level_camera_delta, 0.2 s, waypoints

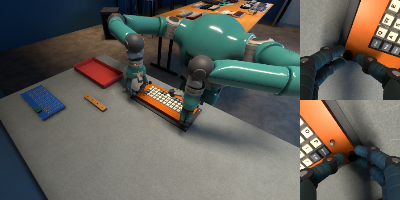R -57 455 536, -1 100 1, -94 -1 -35, 15, tips 0 -17 145, 12 15 146, -12 16 146. L 151 455 366, 0 100 1, 39 -1 92, 16, tips 0 17 145, 12 -16 147, -12 -16 147. Base. Camera 501, 1 69 72, 100 -1 0

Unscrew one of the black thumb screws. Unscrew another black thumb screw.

R500500499499559500499t500500500i500500500m500500500 L501500500500558501500t500499500i500501500m500501500 B500500500
